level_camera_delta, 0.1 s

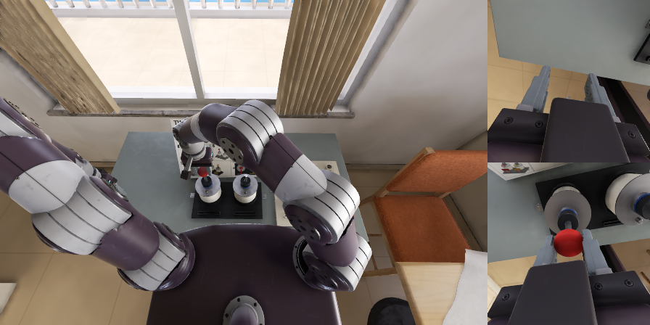R -151 634 355, 1 100 0, 100 -1 0, 40. L -463 651 264, 1 100 -1, 100 -1 2, 54. Base. Head 0 58. Camera 865, 0 85 53, 100 0 0

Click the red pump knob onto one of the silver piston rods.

R500509498500500500490 L500500500
